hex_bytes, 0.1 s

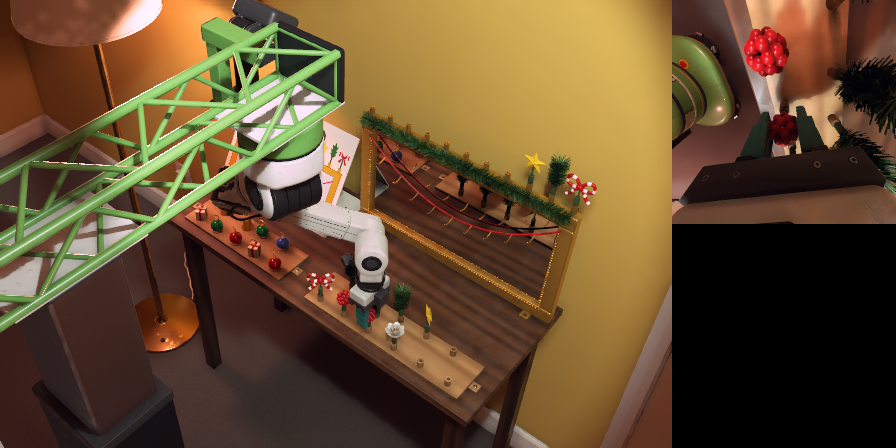R 78 1479 1240, 0 100 0, 66 0 75, 35. Base. Camera 1545, 0 69 73, 100 0 0

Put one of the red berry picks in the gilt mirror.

800800779800800800B68800800800
